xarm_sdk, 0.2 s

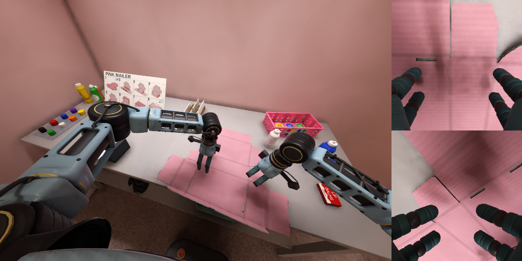R 440 -143 66, 6 15 -99, -74 67 6, 40, tips 18 -27 112, 19 29 114, -19 29 113, -19 -28 113. L 472 73 39, 0 0 -100, 100 -9 0, 91, tips 19 54 131, 19 -53 132, -19 -53 131, -19 54 131. Base. Head 17 45. Camera 132 23 571, 68 21 -71, 29 -96 0
right.set_servo_cartesian([439.7, -143.5, 65.6, 176.6, 8.9, -132.7])
right.set_gripper_position(307)
right.move_thumb(18.4, -27.5, 111.9)
right.move_index(18.6, 29.1, 113.8)
right.move_middle(-18.6, 28.7, 113.3)
right.move_ring(-18.6, -28.0, 113.1)
left.set_servo_cartesian([472.1, 73.2, 39.1, -179.9, 0.0, 84.6])
left.set_gripper_position(695)
left.move_thumb(18.5, 54.3, 131.0)
left.move_index(18.6, -53.2, 131.5)
left.move_middle(-18.6, -53.4, 131.3)
left.move_ring(-18.6, 53.5, 131.2)
base.move(0.0, 0.0, 0.0)
head.move(17.1, 44.8)

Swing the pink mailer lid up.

right.set_servo_cartesian([456.8, -153.2, 65.0, 174.7, 9.7, -141.2])
right.set_gripper_position(280)
right.move_thumb(18.4, -25.9, 110.7)
right.move_index(18.6, 26.5, 111.6)
right.move_middle(-18.6, 26.5, 111.1)
right.move_ring(-18.6, -26.8, 111.6)
left.set_servo_cartesian([471.6, 73.4, 15.1, -180.1, 0.1, 84.6])
left.set_gripper_position(713)
left.move_thumb(18.5, 55.2, 130.8)
left.move_index(18.6, -54.7, 131.2)
left.move_middle(-18.6, -55.0, 130.9)
left.move_ring(-18.6, 55.4, 130.8)
head.move(17.0, 44.8)
